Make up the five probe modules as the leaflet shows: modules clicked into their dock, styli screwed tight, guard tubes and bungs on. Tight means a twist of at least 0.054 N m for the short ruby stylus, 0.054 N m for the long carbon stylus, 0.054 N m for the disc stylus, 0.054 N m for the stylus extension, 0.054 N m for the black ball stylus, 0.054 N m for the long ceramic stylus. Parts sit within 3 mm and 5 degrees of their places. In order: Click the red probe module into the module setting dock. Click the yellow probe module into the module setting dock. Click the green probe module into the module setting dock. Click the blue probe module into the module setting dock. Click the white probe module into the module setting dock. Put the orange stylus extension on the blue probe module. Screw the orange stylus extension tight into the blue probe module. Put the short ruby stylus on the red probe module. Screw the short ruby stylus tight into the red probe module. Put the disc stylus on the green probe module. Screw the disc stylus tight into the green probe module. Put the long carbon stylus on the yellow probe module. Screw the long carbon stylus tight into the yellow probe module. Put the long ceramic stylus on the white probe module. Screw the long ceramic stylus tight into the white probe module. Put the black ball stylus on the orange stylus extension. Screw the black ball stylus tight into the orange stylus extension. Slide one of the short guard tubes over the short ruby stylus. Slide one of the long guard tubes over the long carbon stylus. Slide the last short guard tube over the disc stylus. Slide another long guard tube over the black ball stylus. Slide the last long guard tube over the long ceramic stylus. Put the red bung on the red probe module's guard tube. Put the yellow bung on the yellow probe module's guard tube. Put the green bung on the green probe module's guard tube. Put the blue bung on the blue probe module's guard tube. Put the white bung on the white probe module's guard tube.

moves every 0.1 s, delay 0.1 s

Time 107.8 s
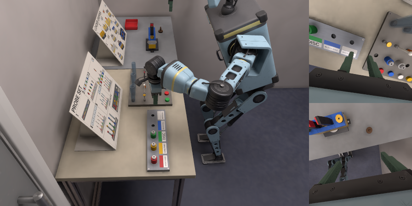C545 R529681673500600500498500600110e598639705 L501716481499600501488499599039e561665434

L502503551500506500500
L502505550501505500500
L501509540501504500500
L501515523
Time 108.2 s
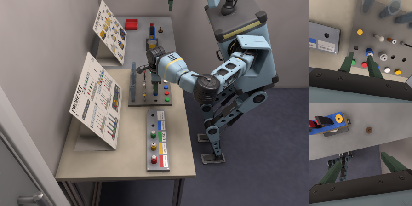C545 R529681673500600500498500600110e598639704 L502718503499600501496499600039e551666443

L501515508
L500508501
hold
hold
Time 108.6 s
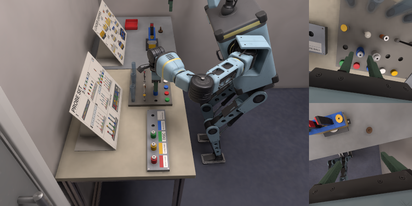C545 R529681673500600500498500600110e598639705 L503723507499600501497499600039e549668444

L500510500500501499500e500501500
L500521500e499505501
L500523500
L500519500
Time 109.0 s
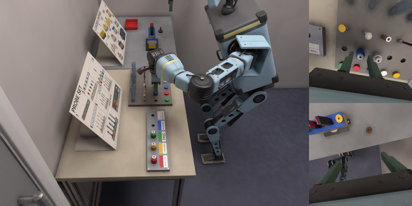C545 R529681673500600500498500600110e598639705 L503728507500600501498499600039e549670444

L500510500
L500504500
hold
L500500500500500500461
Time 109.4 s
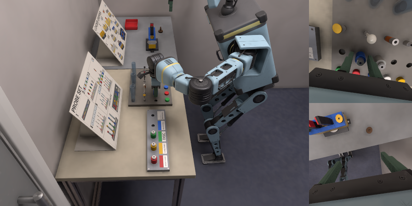C545 R529681673500600500498500600110e598639705 L502732507500600501498499600039e549671444

hold
hold
hold
L500498500
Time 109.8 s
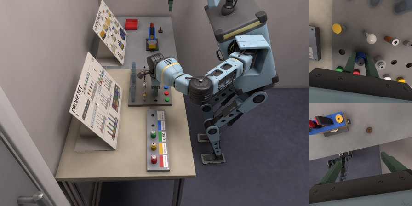C545 R529681673500600500498500600110e598639705 L503732507500600501498499600026e549671444

L500488498
L499478494
L498479478500499500500
L498486460500498500500
